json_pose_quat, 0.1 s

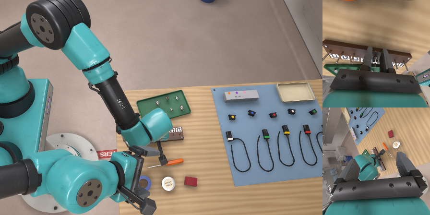R 554 -254 304, 70 21 -69, -25 -82 -51, 94. L 597 -83 31, 1 7 -100, -100 -5 -1, 22. Camera 530 -365 891, 11 43 -89, 99 -7 9
{"right": {"position": [0.554, -0.254, 0.304], "rotation": [0.202, -0.892, 0.219, -0.340], "gripper": 0.094}, "left": {"position": [0.597, -0.083, 0.031], "rotation": [0.029, -0.725, 0.688, 0.021], "gripper": 0.022}}

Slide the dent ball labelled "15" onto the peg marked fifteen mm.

{"left": {"position": [0.597, -0.083, 0.034], "gripper": 0.030}}
